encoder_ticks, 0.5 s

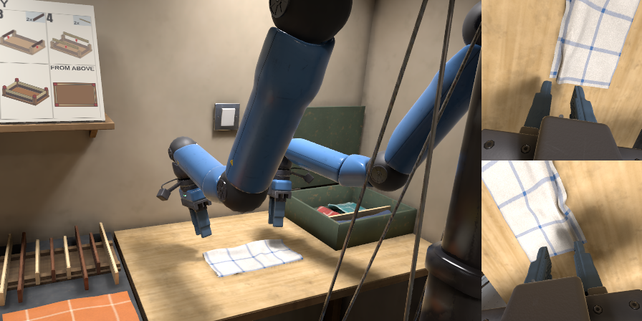R joints -19 21 76 11 -105 -55, 494 -30 76, -19 12 -97, 95 -22 -22, 32. L joints 2 20 76 11 -109 -87, 511 189 74, -21 -19 -96, -97 -3 22, 28. Torso joints 755. Base. Camera -424 577 549, 85 -45 -26, -45 -89 5
1829,2286,2911,2168,855,1421,32,2070,2276,2914,2175,811,1061,28,755,0,0,2048

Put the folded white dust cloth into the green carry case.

1766,2251,2988,2114,872,1687,40,2081,2253,2983,2155,836,1111,32,755,0,0,2048
